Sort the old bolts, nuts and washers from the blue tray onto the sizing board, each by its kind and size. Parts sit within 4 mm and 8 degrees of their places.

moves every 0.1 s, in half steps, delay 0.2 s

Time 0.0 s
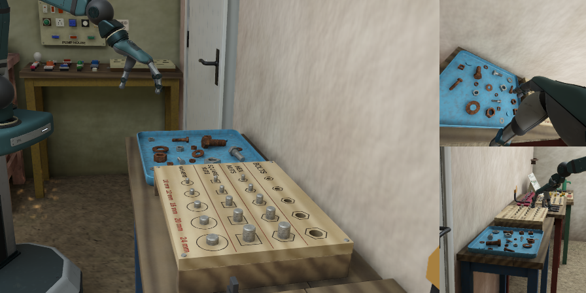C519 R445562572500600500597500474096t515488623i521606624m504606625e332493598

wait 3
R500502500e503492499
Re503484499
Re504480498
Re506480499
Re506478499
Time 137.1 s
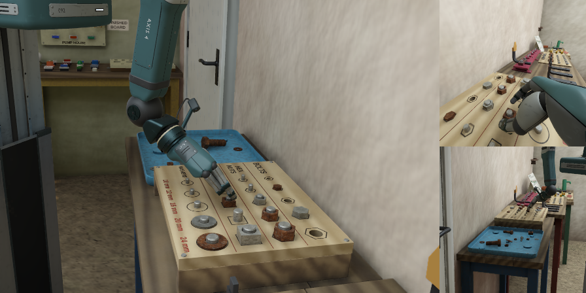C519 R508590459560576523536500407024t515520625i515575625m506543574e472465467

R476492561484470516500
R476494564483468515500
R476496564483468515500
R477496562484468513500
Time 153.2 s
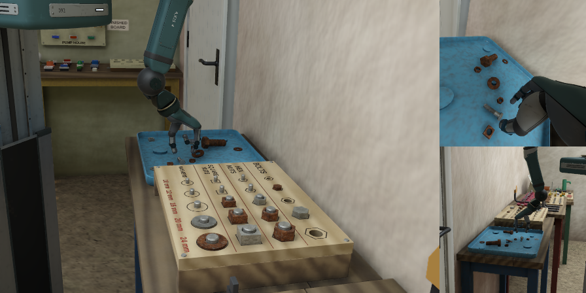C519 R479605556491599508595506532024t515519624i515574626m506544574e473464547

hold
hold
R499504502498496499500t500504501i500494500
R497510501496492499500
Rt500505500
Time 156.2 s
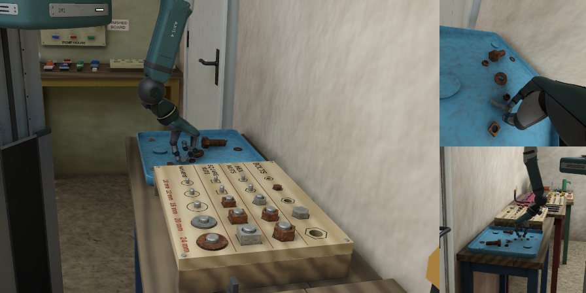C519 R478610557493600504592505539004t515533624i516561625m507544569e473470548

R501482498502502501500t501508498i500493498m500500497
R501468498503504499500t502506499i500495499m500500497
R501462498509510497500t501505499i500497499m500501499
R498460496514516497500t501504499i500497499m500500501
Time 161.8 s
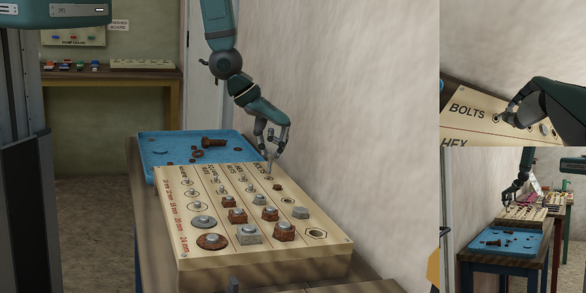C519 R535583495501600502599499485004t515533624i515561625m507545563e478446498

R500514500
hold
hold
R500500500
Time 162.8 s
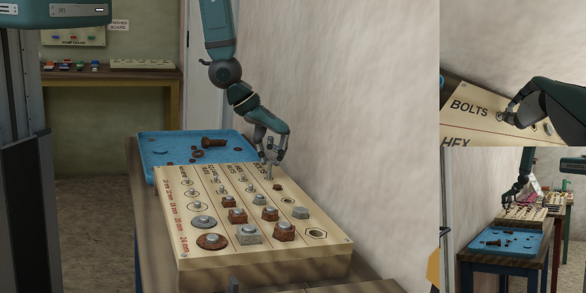C519 R535588495502600502599499485004t515533624i515561625m507545563e480451498

R501522498507510500500
R499516497510512500500
R499510497508512498500
R499504497506510499500
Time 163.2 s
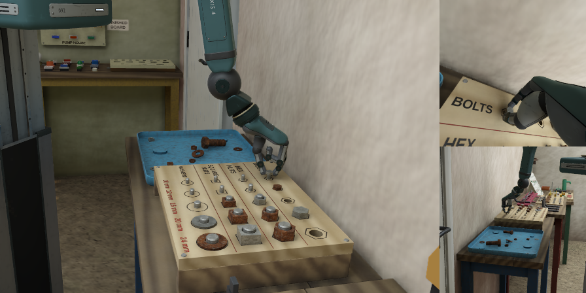C519 R535594495502600505598499480004t514534624i515561625m507545563e481457497

Rt502507498
R500500500
R500500500500500500500
hold
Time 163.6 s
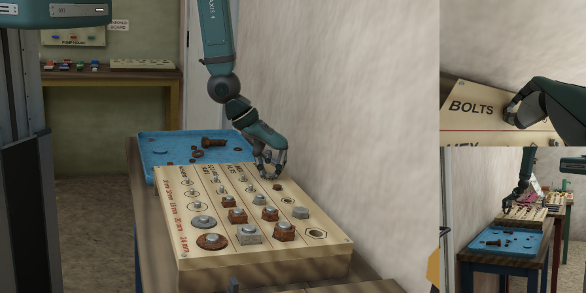C519 R535595494503600509596500474004t514534624i515561625m507545563e481458497

Rt501505498i501494498
Rt500502500i500498500
Rt500499500i500501500
Rt500497500i500503500
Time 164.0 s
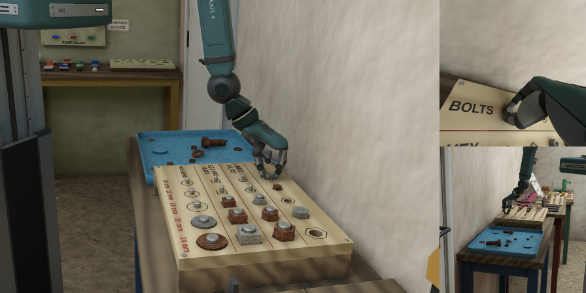C519 R535595494503600509596500474004t515533624i515561625m507545563e481458497

Rt500495500i500505500
Rt500493500i500507500m500498503
Rt500495500i499504500m500498505
Ri500501500m500498508
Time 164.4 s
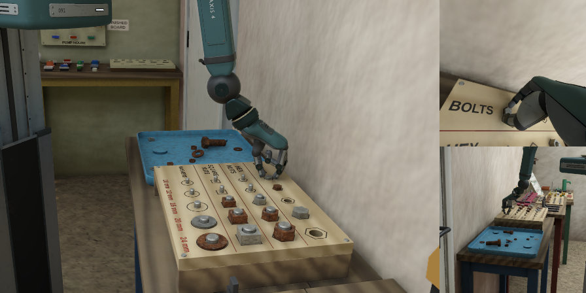C519 R535595494503600509596500474009t515530624i515564625m507545563e481458497

Rm500500506
Rm499501504
Rm499501503
hold
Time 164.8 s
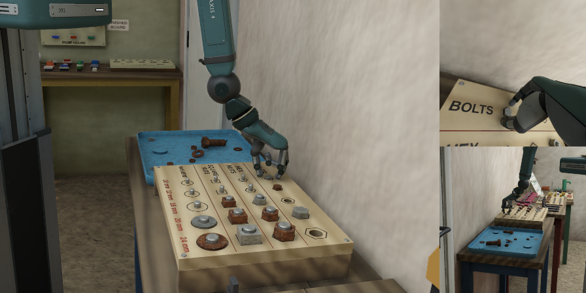C519 R535595494503600509596500474014t515526624i515568626m507542570e481458497

Rm500500502
R499498502t501494500i500506500
R498488503500498500500t501489500i500512500
R496480509497496501500
R492484523494488501500
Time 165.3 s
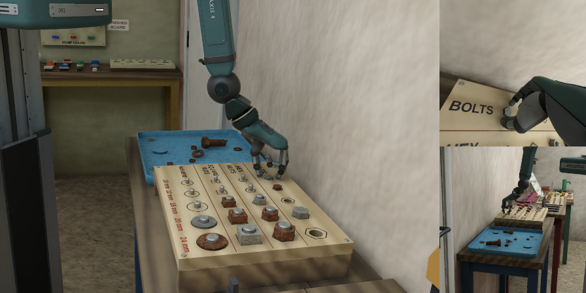C519 R535595495503600509597500474016t515524624i515569626m506543574e481458497

R488492535492482502500t500497500
R484498549489474502500
R480500559487470501500
R476500564486468500500
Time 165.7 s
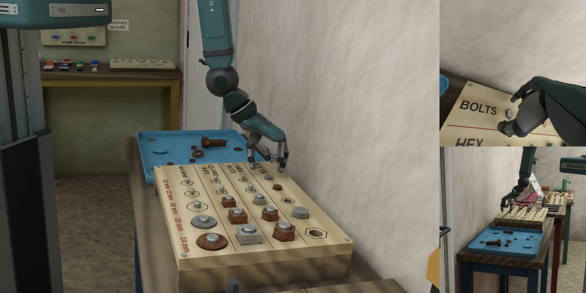C519 R533592499502600506598499482031t515515624i515580626m506543574e481455500

R477500566486466500500
R477502566486466500500
R477502566486466500500
R475502565486466500500
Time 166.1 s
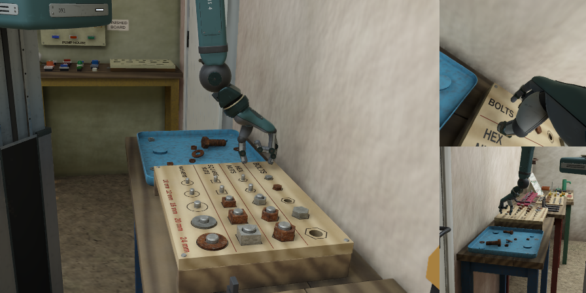C519 R528592511501600496600499505032t515514624i515580626m506543574e481453508

R477500566486466500500
R477500566487466498500
R476502564487466498500
R475504563487466498500
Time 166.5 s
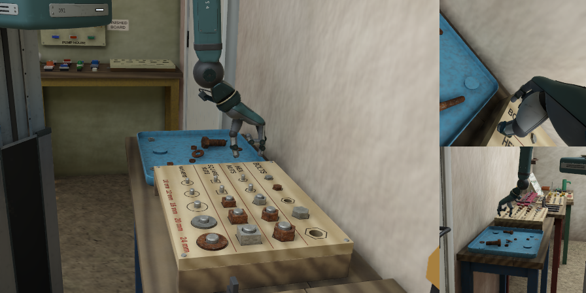C519 R523592524504599485595500531032t515514624i515580626m506543574e480452518

R475504563487464498500
R475504563485464497500
R475504563488466497500
R475504563488466497500
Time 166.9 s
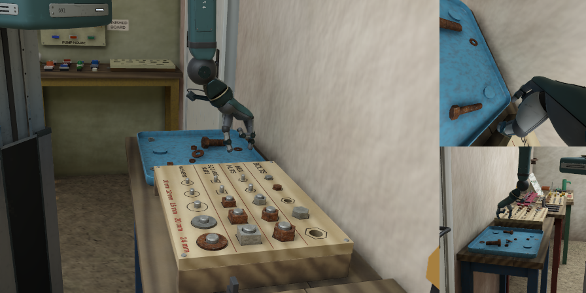C519 R518593537511597477584503554032t515514624i515580626m506543574e479452527

R475502563488466497500
R475502563487466494500
R475504563487466494500
R473504561487466494500
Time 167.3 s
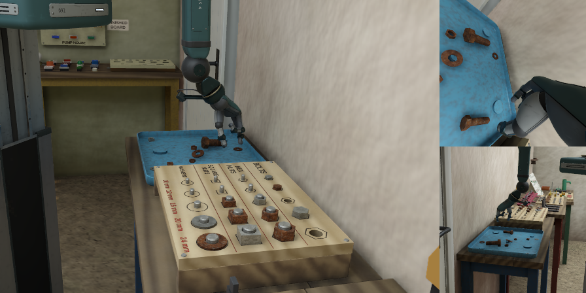C519 R513593549520594471568508573032t515514624i515580626m506543574e476453537

R474504560487466494500
R474504560487466494500
R473504561487466494500
R471504560487466494500
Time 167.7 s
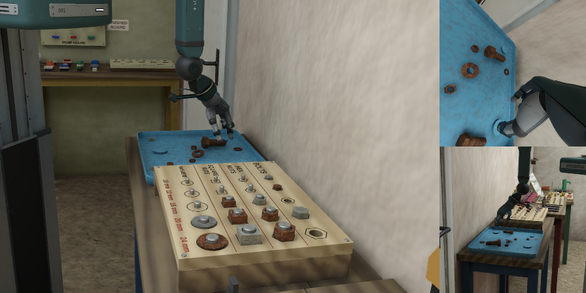C519 R508594562532589469548512587032t515514624i515580626m506543574e472454546

R472504559488466492500
R474504560488466492500
R473506561488466492500
R471506560490466491500
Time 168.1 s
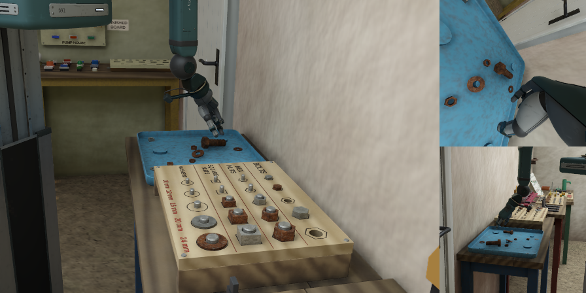C519 R503595574545585471525519595032t515514624i515580626m506543574e467455555

R471504560490466491500
R473504561490466491500
R472506559490468491500
R475512551491472492500
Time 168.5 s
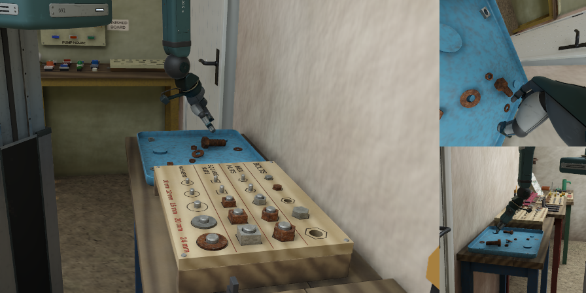C519 R498596587557579477502526596032t515514624i515580626m506543574e461457563

R480518540493478493500
R488528525496486495500
R493534514498492499500
R496522507
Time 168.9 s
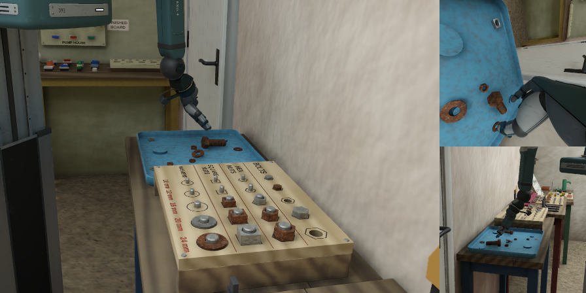C519 R494598598566574485484533593032t515514624i515580626m506543574e456460569

hold
hold
hold
R502512497
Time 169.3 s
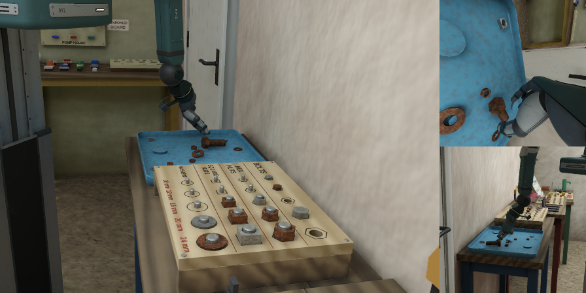C519 R493603600567573487481534592032t515514624i515580626m506543574e456465570

R502524494500502500500
R502530494
R501530498
R498526499
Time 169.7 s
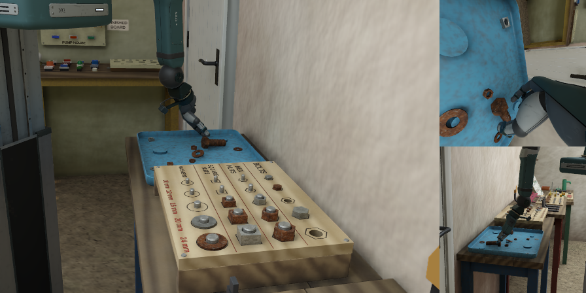C519 R493605599567573486481534592032t515514624i515580626m506543574e456467570

R498520499
R500510500
hold
Ri500501500
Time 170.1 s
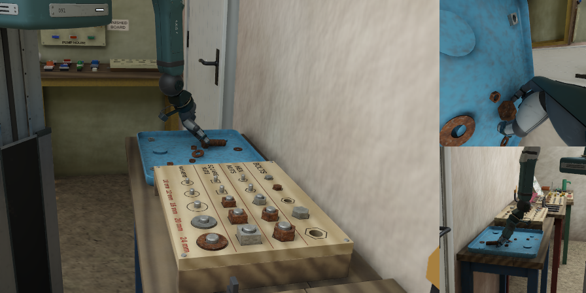C519 R493611599567573486482534592032t515514624i515579625m506543574e456473570

hold
Rt500506500i500495500
Rt500505500
Rt500505500
Rt499504500i500495500
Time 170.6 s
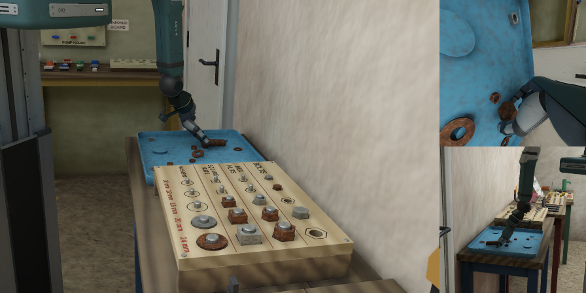C519 R493611599567573486482534592028t515517624i515576625m506543574e456473570

Rt499504500i500495500
Rt500504500i500495500
Rt500499500i500498500
R500500500t501506499i501494499
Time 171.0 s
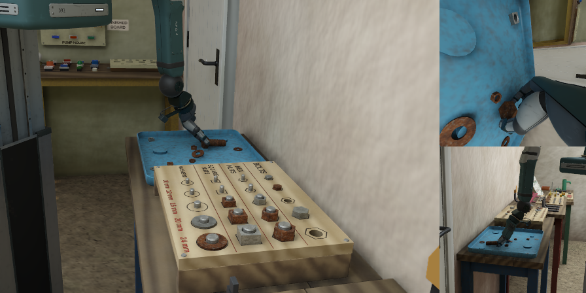C519 R493611599567573486482534592021t515520625i515571626m506543574e456473570

Rt501514497i502487497m500500497
Rt501519495i502482495
Rm500500497
R500490500t502519496i502482495m500500497
R500478500t502518496m500500497
R500466500m500500497
R500458500503502499500m500500497
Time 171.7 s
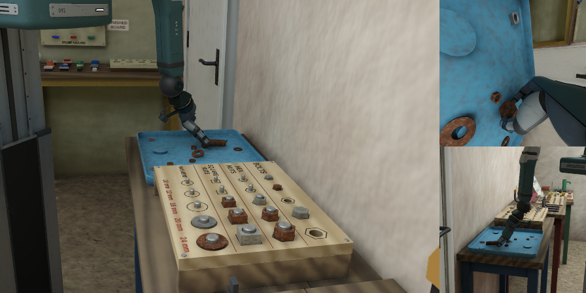C519 R493611599567573486482534592018t515523624i515569625m506543570e456473570

R501458498508506498500
R501466498513512499500m500500497
R501472498519516501500
R501474498522520500500
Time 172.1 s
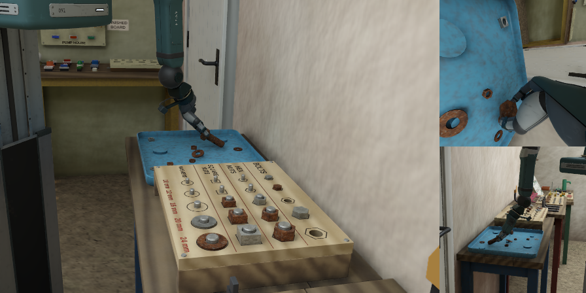C519 R493603599567573487483532593018t516523624i515569625m506543566e456466570

R502474497526522501500t500517496m500501498
R501476496527520499500
R501478496524518500500
R501478498519514501500
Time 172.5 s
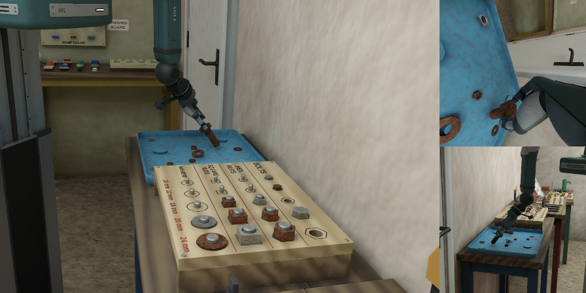C519 R493598599564576489497517599018t516523624i515569625m506544564e457463569

R501474498514510500500
R501472498508506498500
R499480497
hold
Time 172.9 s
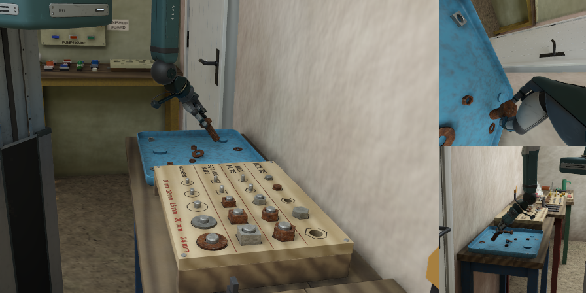C519 R493593599563578494507502600018t516523624i515569625m506544563e457461569

R500498500500500500500
hold
R501498496500502500500
R506494480502506501500
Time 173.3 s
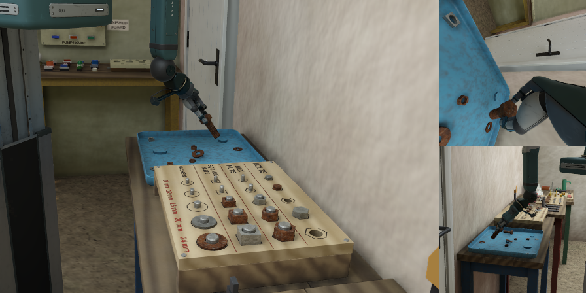C519 R493591599563578495508500600018t516523624i515569625m506544563e457459568

R513488463502512504500
R521484440504520508500t499517496m500501500
R528480423505528511500
R533478409507532512500
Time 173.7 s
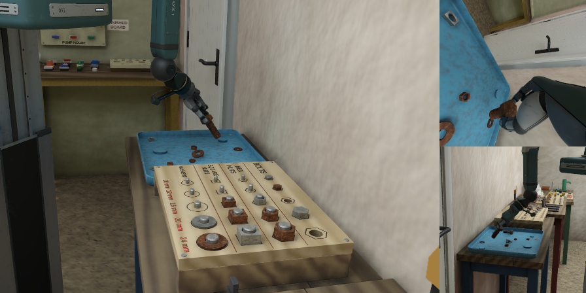C519 R494590595561579493513499599018t516523624i515569625m506544563e458458567

R536476404507534512500
R534476403508536513500
R534476403509536511500
R536476404508536510500
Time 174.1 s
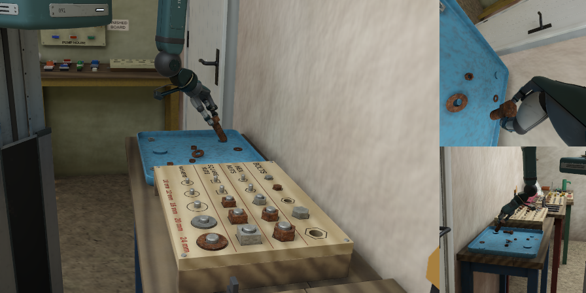C519 R501586577551584484534497594019t516523624i515569625m506545563e465452556

R534478403508536510500
R534478403509536508500
R533478404509536508500
R534476407509536508500
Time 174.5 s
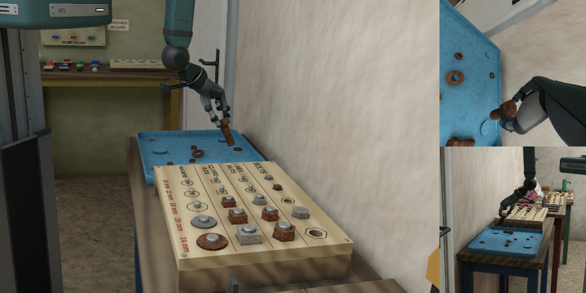C519 R507582557539589478558495581019t515523624i515569625m506545563e471446543

R533476404509536508500
R532478403510536507500
R532478403510536507500
R532478403510536507500
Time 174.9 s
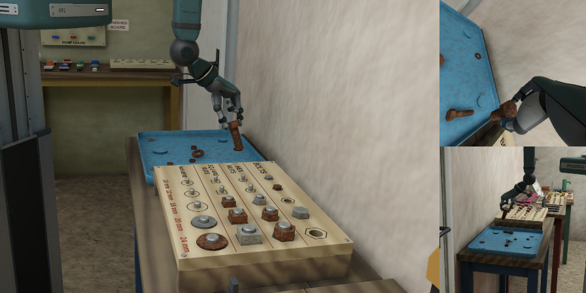C519 R514577538526593475578495562019t515523624i515569625m506545563e475440529

R533480401510536507500
R533482401511536505500
R534484400509536504500
R532486399509534504500
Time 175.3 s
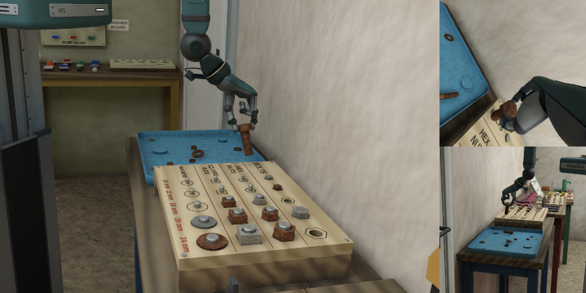C519 R521574518514596478592495539019t515523624i515569625m506545563e475436514

R532488399511536505500
R532490396512536503500
R532494391512536503500
R532496391512536503500
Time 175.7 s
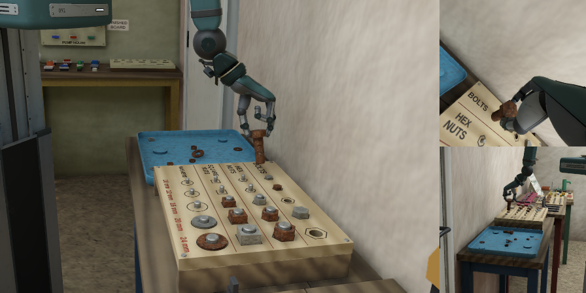C519 R528571498505598483599497513019t515523624i515569625m506545563e474434501

R532496391512534503500
R533496390511534502500
R532498389512534501500
R532496389512534501500
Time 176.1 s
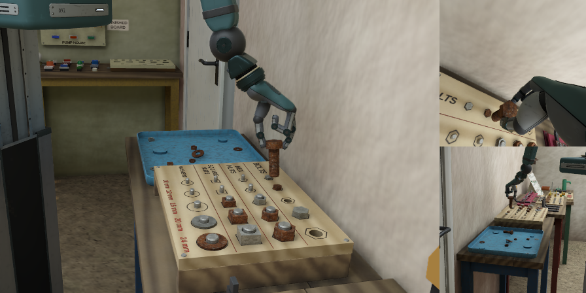C519 R535571476499600492599500486019t515523624i515569625m506545563e473437489

R531496390512532501500
R532496391512532501500
R530498395512530501500
R526498404510526500500
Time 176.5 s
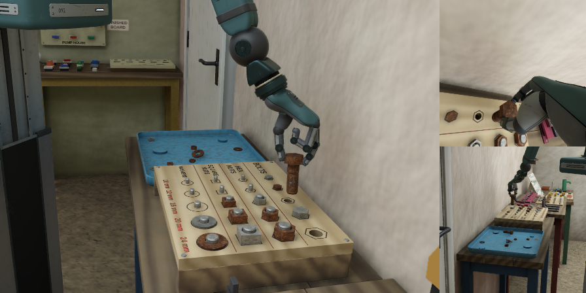C519 R542571454497600502592504462019t514523624i515569625m506545563e472443478

R522500418508522498500
R515508442506516499500
R508516467501508498500
R505512486501504498500
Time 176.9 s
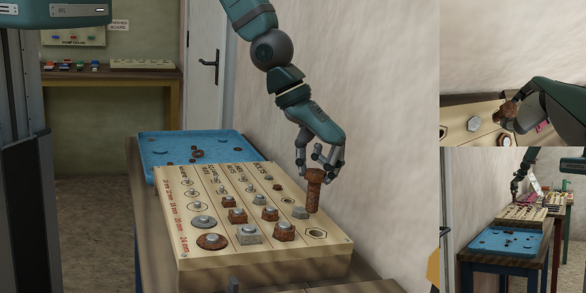C519 R549571434497599511583509444019t514523624i515569625m506545563e471452470

hold
hold
R497498501
hold
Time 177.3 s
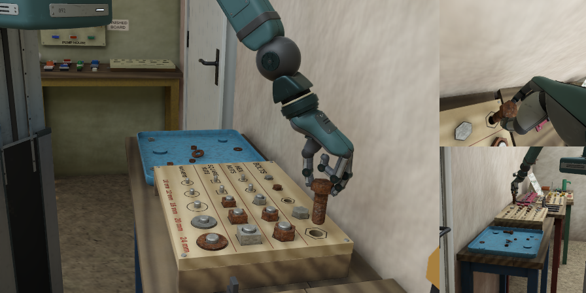C519 R550574430498599512580509441019t514523624i515569625m506545563e471457468

hold
R499510502498498499500
R501522503
R501524503
